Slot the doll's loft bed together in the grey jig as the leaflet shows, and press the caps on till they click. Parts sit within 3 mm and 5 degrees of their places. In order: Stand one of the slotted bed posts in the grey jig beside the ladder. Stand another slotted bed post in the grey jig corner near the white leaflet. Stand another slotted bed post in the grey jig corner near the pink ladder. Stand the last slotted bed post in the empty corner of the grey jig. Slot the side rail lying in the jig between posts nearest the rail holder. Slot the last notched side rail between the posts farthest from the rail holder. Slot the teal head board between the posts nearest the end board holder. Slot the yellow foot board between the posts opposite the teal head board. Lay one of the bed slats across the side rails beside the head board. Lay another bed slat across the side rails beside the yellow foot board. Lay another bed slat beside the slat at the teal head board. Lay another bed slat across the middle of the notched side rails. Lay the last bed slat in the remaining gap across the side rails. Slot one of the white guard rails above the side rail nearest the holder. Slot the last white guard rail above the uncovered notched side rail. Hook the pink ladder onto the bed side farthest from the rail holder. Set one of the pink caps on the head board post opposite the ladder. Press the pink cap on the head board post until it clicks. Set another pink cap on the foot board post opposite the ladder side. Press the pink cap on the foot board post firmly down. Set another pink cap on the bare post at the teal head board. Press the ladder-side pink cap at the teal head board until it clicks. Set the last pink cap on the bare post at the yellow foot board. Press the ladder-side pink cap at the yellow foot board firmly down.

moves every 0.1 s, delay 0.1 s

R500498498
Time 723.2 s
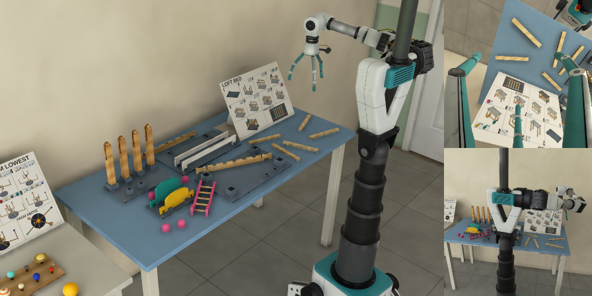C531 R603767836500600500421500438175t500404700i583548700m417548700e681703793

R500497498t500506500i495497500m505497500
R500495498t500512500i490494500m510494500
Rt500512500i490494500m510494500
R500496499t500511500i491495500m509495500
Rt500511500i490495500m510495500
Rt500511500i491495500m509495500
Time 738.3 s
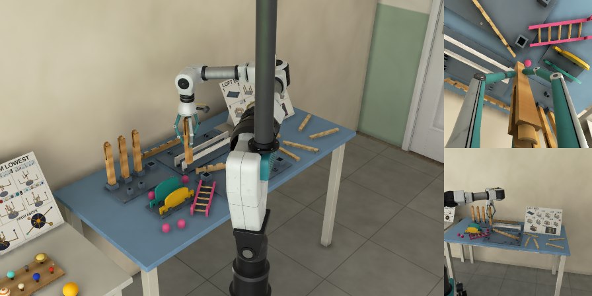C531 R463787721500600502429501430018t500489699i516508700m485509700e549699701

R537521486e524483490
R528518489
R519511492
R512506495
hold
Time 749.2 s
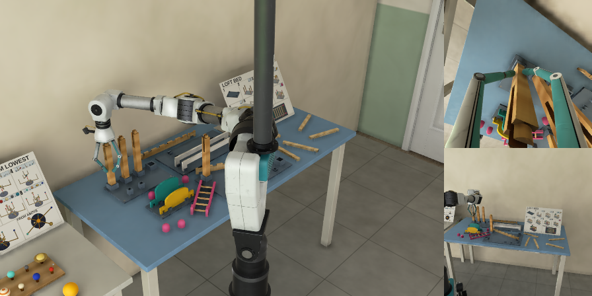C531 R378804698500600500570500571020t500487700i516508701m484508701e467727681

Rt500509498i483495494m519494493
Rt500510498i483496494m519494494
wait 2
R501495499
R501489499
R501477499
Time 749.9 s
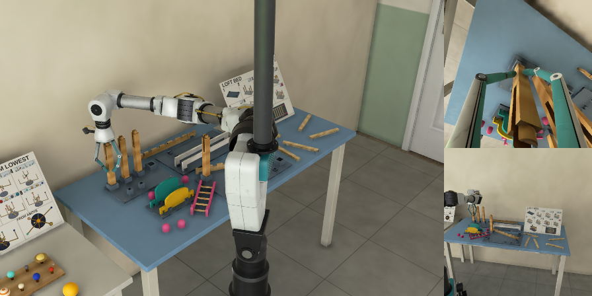C531 R378804698500600500570500571019t500490700i516510701m484510701e466727681

R501464498
R501451498
R501441498
R501435498
R501430498
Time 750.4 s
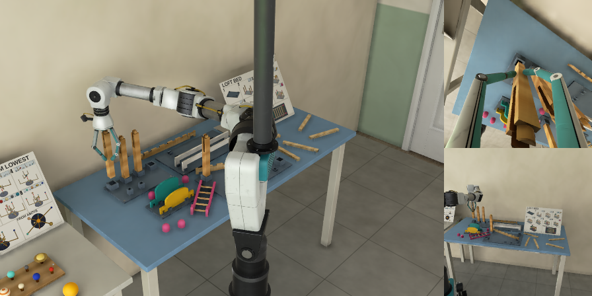C531 R378787698500600500570500571019t500490700i516510701m484510701e467721683

R501428498
R502428498
R502430498
R502434498
R506441500
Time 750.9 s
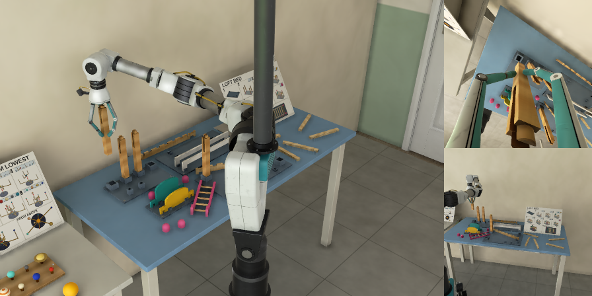C531 R378759698500600500570500571019t500490700i516510701m484510701e465707683

R512449503
R525460509
R537469515
R550479522e543493529
R560487527e556492534
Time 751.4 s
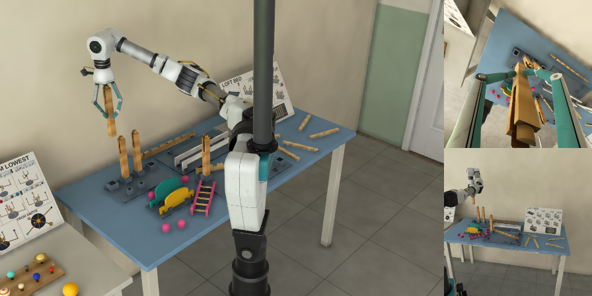C531 R386741702500600500570500571019t500490700i516510701m484510701e468698686

R568495530e565496535
R574502531
R576510532
R576516533
R576522533
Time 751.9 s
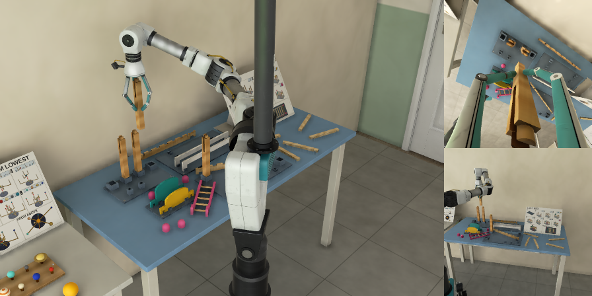C531 R414741715499600500570500571019t500490700i516510701m484510701e495698699

R576526533
R576530533
R576532532
R576534532
R575534533
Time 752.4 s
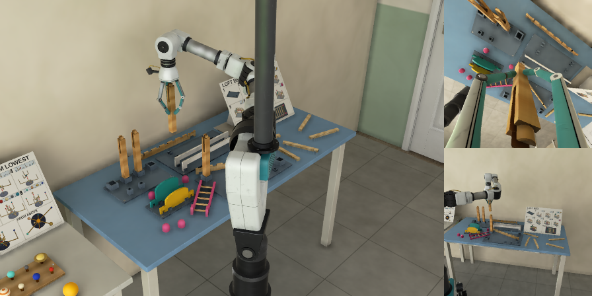C531 R445753729500600500570500571019t500490700i516510701m484510701e526703704

R575534533
R575533533
R576534533
R576534533
R576534533e543494484
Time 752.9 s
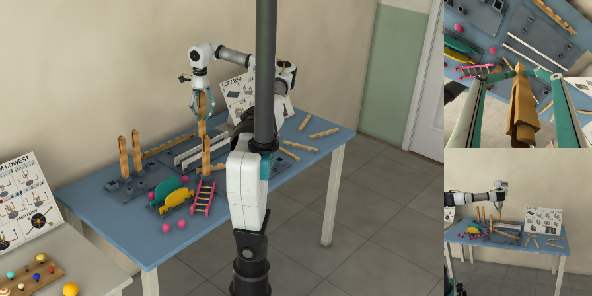C531 R476769743500600500570500571019t500490700i516510701m484510701e553701700

R576534534501500500500
R576534534
R576534533
R573533532
R569530530e513504493
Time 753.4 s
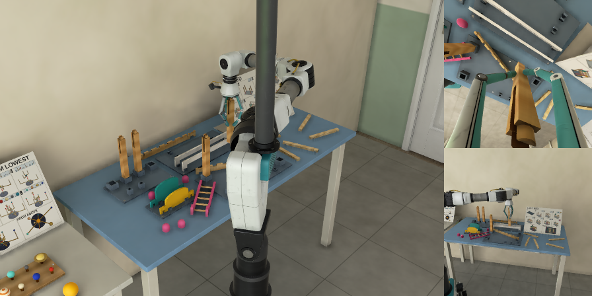C531 R507783758500600500570500571019t500490700i516510701m484510701e569698693

R561527527e508509496
R553523522e504509498
R541517517
R531513512
R520507508
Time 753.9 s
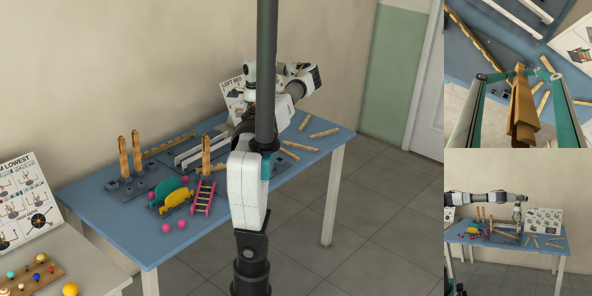C531 R530794768500600500570500571019t500490700i516510701m484510701e574699691

R512504504
hold
R502500499
hold
hold
hold
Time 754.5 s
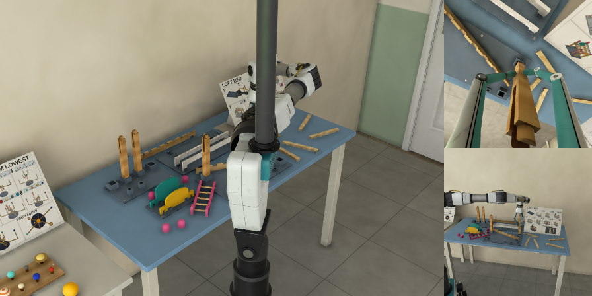C531 R535796770500600500570500571019t500490700i516510701m484510701e574700691

hold
hold
R499498497
R498498497
hold
R499498498
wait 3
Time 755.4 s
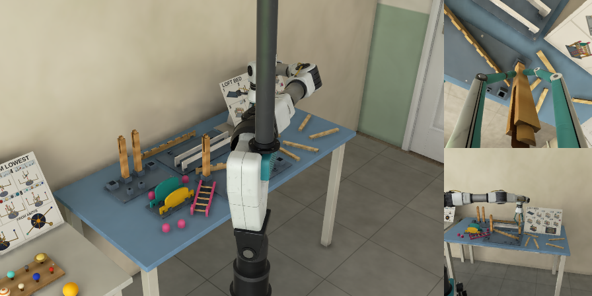C531 R534796770500600500570500571019t500490700i516510701m484510701e574700691

R499499497
hold
hold
R500500498
R500502498
R500504498
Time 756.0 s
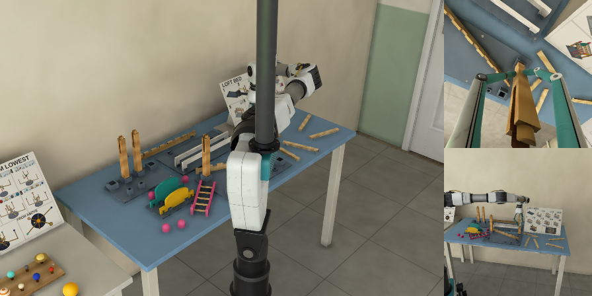C531 R534797770500600500570500571019t500490700i516510701m484510701e574700691

R499505498
R499505498
R500505498
R500505498
R500505498
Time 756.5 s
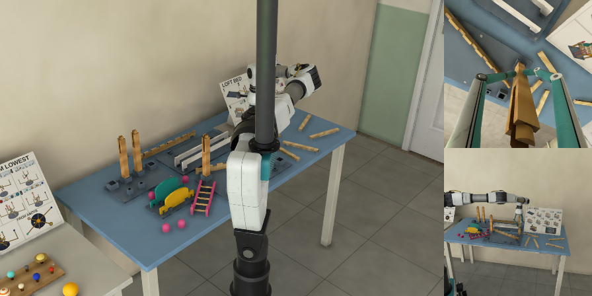C531 R534799770500600500570500571019t500490700i516510701m484510701e573700691

R500505498
R500505498
R500505498
R500505498
R499504499
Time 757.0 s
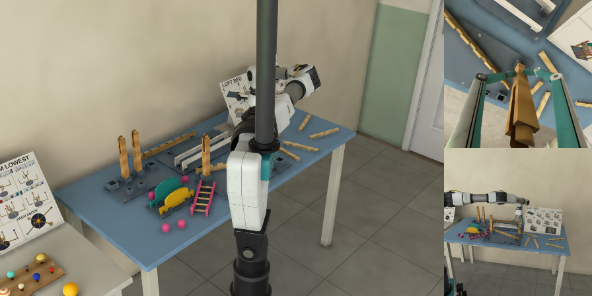C531 R534802770500600500570500571019t500490700i516510701m484510701e573701692

R500504498
R500504498
hold
hold
hold
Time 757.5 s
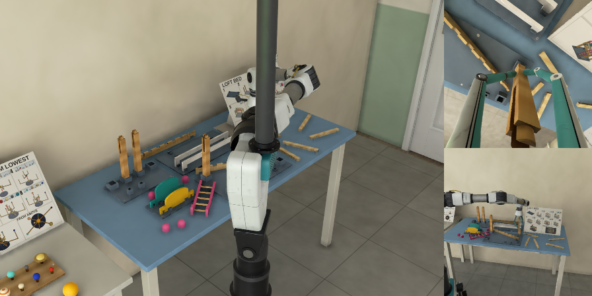C531 R534804770500600501570500571019t500490700i516510701m484510701e572701692

Rt500490499i512507500m488507500
Rt500493498
Rt500493498i513507501m487507501
Rt500493500i513507500m487507500
Rt500496501i511505499m489506499
Rt500499501i507503498m493503498
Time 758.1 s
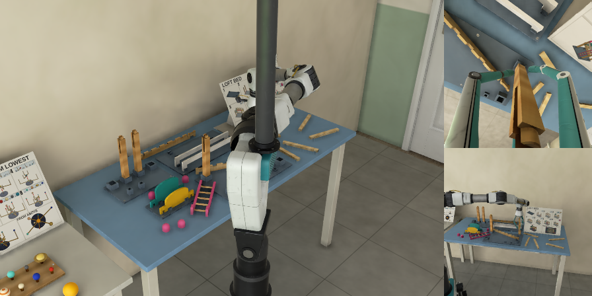C531 R534804770500600500570500571047t500481698i531519701m470518701e572701692

Ri502500499
hold
hold
hold
R495496495t500492500i498499500m501499500
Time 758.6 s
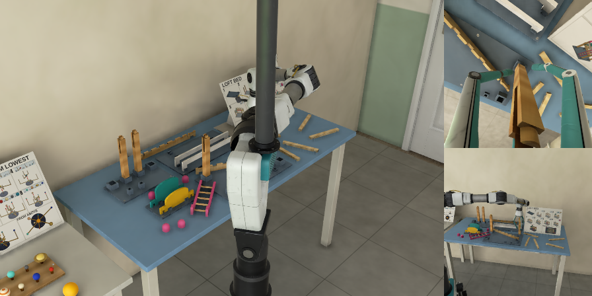C531 R534804770500600500570500571057t500480699i537521700m463521699e572701692

R490493491i494497500m506496500
R479487483i489494500m510494500
R469482475i490494500m511494500
R456475467t500507498i492495498m508496498e501496499
R446470461t500499500i499499500m501500500e498498501
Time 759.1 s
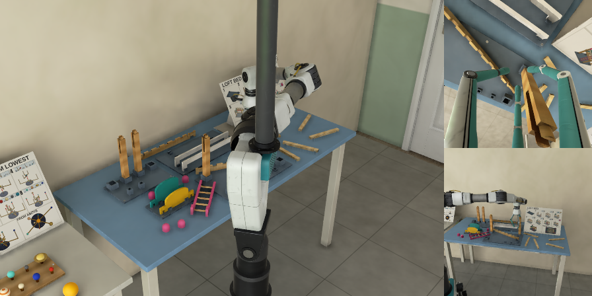C531 R527800765500600501570500571046t500472699i526515700m474515700e573700691

R439466457t500498501i499500501m500500501
R434464456i500501501m500500501
R431463456i499500500
R429463457
R428463459
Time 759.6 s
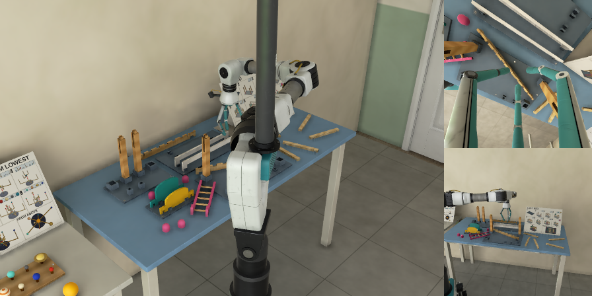C531 R501787748500600501570499571044t500472700i524514700m475514700e572698692

R428463461
R428464463
R427466464
R426469465
R426473467
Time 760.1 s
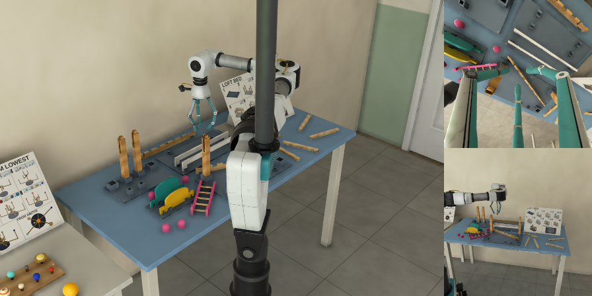C531 R471773733500600501570500571044t500472700i524514700m475514700e556700699

R425479469
R425484470
R424489472500500501500e429507506
R423492474
R423494476
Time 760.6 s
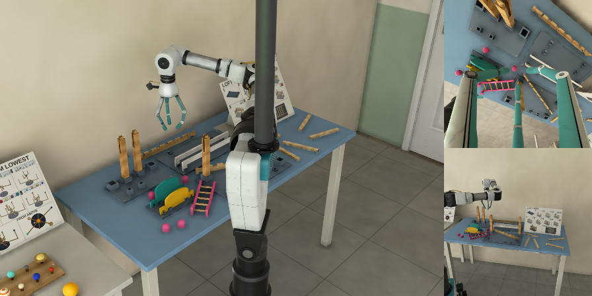C531 R439766721500600500570500571044t500472700i524514700m475514700e529705704

R423496477
R424497479
R428498481
R436500484
R445502487
